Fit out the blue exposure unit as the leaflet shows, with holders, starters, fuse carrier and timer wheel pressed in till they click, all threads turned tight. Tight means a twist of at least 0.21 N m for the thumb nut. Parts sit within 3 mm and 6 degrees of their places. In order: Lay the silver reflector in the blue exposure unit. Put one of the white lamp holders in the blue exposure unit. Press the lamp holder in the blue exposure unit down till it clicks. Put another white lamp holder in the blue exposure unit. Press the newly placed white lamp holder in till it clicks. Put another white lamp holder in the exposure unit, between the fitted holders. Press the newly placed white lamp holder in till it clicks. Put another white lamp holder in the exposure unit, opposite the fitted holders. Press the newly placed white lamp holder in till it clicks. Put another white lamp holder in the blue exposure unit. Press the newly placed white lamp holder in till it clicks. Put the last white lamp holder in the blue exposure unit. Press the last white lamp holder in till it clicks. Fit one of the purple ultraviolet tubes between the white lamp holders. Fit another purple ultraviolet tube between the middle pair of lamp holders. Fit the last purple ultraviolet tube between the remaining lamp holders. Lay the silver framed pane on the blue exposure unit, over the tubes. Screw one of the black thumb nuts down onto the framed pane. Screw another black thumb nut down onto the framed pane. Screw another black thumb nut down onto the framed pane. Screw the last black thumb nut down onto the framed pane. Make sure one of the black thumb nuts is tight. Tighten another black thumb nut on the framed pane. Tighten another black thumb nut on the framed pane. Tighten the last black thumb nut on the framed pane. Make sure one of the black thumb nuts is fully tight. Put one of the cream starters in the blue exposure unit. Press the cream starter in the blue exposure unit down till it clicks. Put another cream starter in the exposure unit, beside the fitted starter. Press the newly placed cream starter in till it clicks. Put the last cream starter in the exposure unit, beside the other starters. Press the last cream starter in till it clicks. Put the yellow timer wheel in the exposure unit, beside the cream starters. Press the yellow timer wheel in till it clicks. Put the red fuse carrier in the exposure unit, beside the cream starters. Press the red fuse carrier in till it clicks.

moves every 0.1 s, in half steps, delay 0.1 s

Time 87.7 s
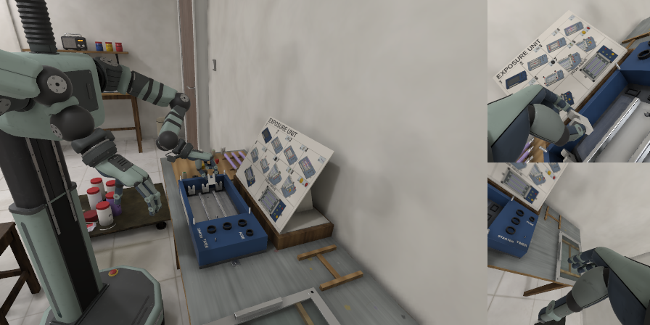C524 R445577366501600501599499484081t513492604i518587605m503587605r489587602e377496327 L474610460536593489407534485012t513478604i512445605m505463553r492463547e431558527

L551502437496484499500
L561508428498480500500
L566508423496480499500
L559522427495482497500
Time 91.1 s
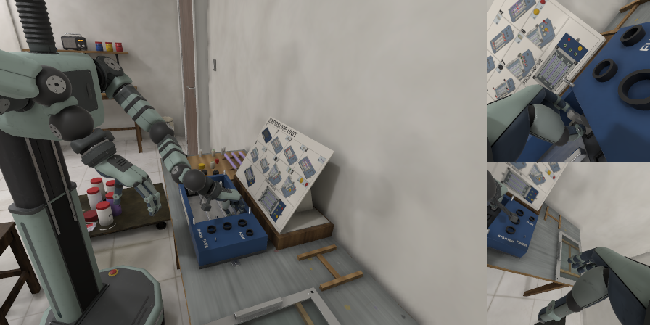C524 R445578365501600501599499483081t513492604i518587605m503587605r489587602e377496327 L498632431522597509410524464012t513478604i512445605m505463553r492463547e424576479

hold
hold
hold
hold
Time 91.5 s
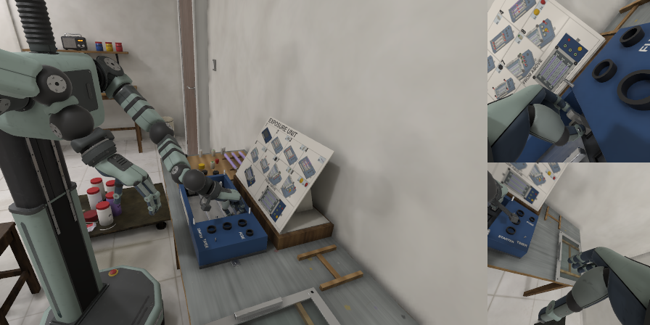C524 R445577366502600501599499484081t513492604i518587605m503587605r489587602e377496327 L498632431522597509410524464012t512478604i512445605m505463553r492463547e424576479

L499500504
hold
hold
hold
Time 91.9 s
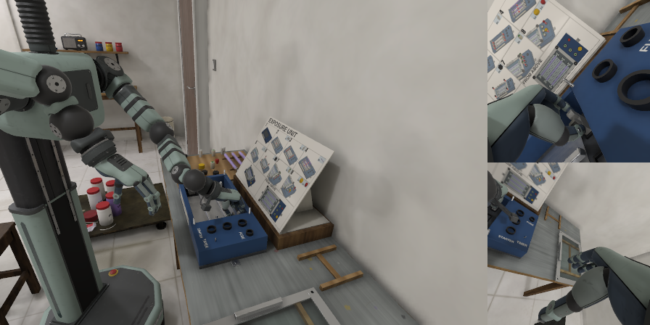C524 R445577366502600501599499483081t513492604i518587605m503587605r489587602e377496327 L498632432522597508410524464012t512478604i512445605m505463553r492463547e424576479

Lt501489498i502510498
Lt500501500i500501500
Li500499500
hold
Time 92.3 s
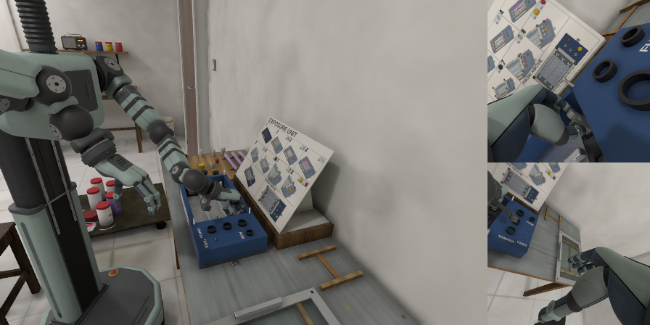C524 R445577366502600501599499483081t513492604i518587605m503587605r489587602e378496327 L498632432522597509410524464014t512480605i513444605m505463553r492463547e424576479

Lt500500499i500499500
L497500503t500501500i500499500
Lt500504500i500496500
L499498502t500504500
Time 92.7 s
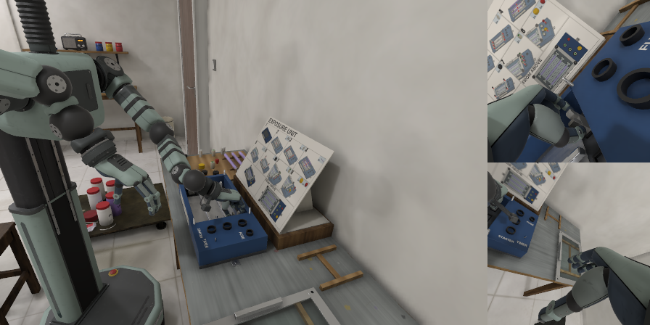C524 R445577366501600501599499484081t513492604i518587605m503587605r489587602e378496327 L498632432522597509410524464016t512481604i512442605m505463553r492463547e424576479

Lt500502500i500498500m500500502r500501502
Lm500501505r500501504
L499492502r500501504
L499484502r500501503
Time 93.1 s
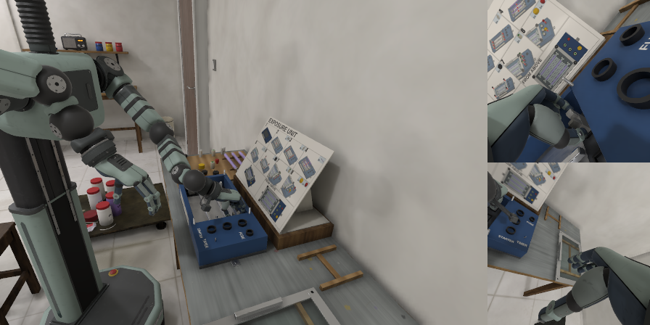C524 R445577366501600501599499484081t513492604i518587605m503587605r489587602e377496327 L498632432522597509410524464020t512484604i512440605m505463556r492464549e424576479

L499478504497500507500m500500502r500501502
L499472506494500520500i500499500
L497476507494502520500t500499500m500500502r500501502
L497488505m500500502r500501503
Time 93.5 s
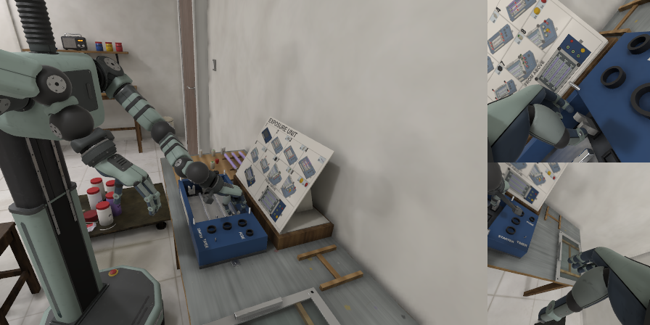C524 R445577366502600501599499483081t513492604i518587605m503587605r489587602e377496327 L498627432513599506408514464019t512483604i512439605m505464558r492465552e425576481

L499496504499500502500
Lm500500502r500500502
L498498500m500500502
L498498500499500506500t500497500i500504500m500500502
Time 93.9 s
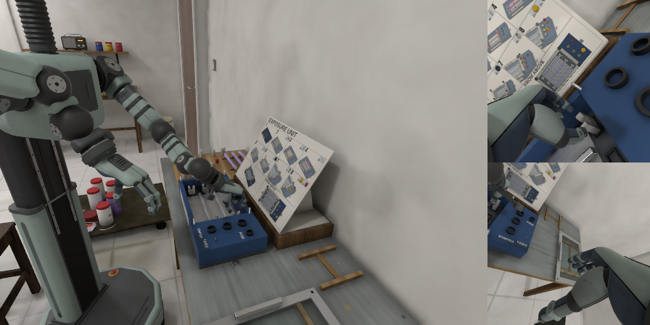C524 R445577366501600501599499484081t513492604i518587605m503587605r489587602e377496327 L498627432511599505408512464019t512483604i512439605m505464560r492466555e425576482

L501498504496500519500t500494500i500507500
L501500504494502520500t500490500i500510500
L499500502496502511500t500491500i500505500
Lt500497500i500505500
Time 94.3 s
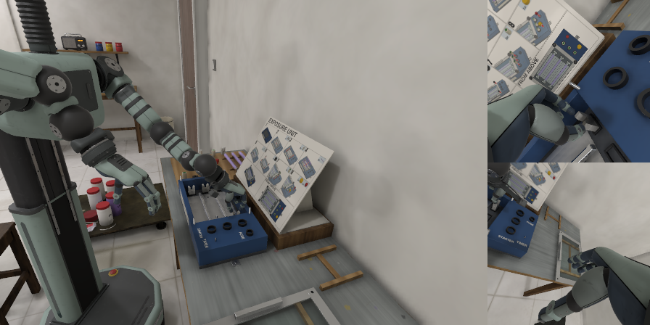C524 R445577366502600501599499483081t513492604i518587605m503587605r489587602e377496327 L498627432500600502407501465008t512476604i513446606m505464562r492466555e424576480

Lt500497500i500503500
Lt501493498i502510497
Lt501500500i500502500
L499500502t500498499i500503499
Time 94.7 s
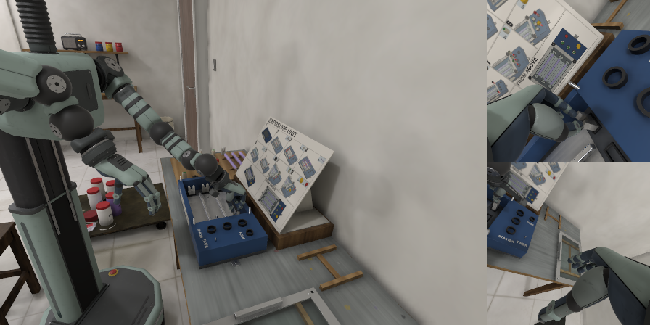C524 R445577366501600501599499484081t513492604i518587605m503587605r489587602e377496327 L498627432499600502407500464000t513470604i514453604m505464562r492466555e424576479

L499504502t501490496i502510496m500500499r500500499
L499506502t500501501i500498501m500500501r500500501
L499510502
L499512502t499505502r500500501
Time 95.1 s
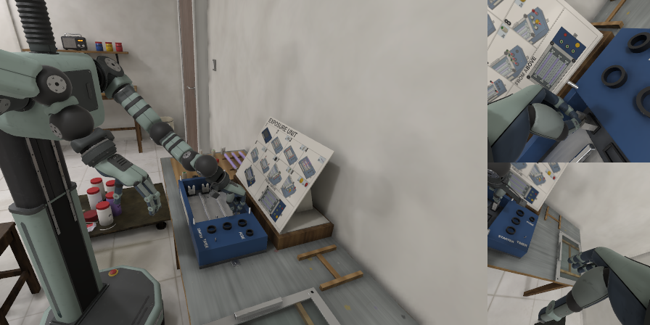C524 R445577366502600501599499484081t513492604i518587605m503587605r489587602e377496327 L498628432499600502407500464000t513467603i514456604m505464562r492466555e424576479

L497516505t499506502i498494501
L497520505t499507502i498492501
Lt499508502i498491502
L497518505t499509503i498489503
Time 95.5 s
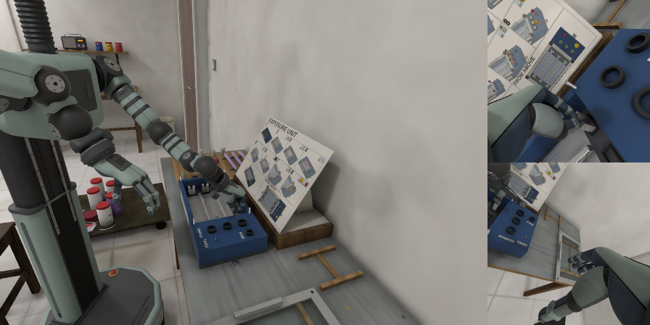C524 R444577366502600501599498483081t513492604i518587605m503587605r489587602e378496327 L498629432500600502407500464000t513466603i514456603m505464563r492466556e424576478

Lt499511503i497488503
Lt499512503i497486504
Lt499513503i497485504
Lt499514503i497484504
Lt499515503i497483504
L497518505500500502500t499516503i496481504e503498505
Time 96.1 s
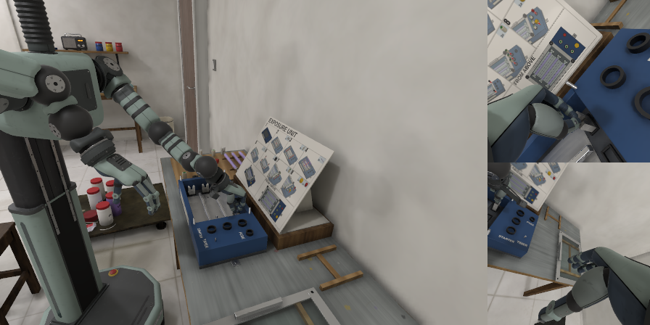C524 R444577366502600501599498484081t513492604i518587605m503587605r489587602e378496327 L498629432500600502407500464000t513466603i514456603m505464563r492466556e424576478

Lt499518504i496480504e511494512
Li496478504e513490511
Lt499520503i496477503e514488507
L497520503t499521503i496476503e515484503
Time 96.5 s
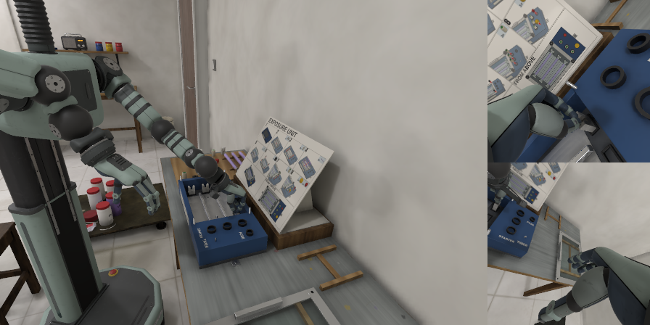C524 R444577366502600500599498484081t513492604i518587605m503587605r489587602e378496327 L498628432500600501407501464000t513466604i514456604m505464563r492466556e426574480

Lt499523503i496475503e516480500
Lt500524503i496474503e516480496
L495520503t500525503i496473503e515476492
L495520503501500504500t500526503i496471503e516474488
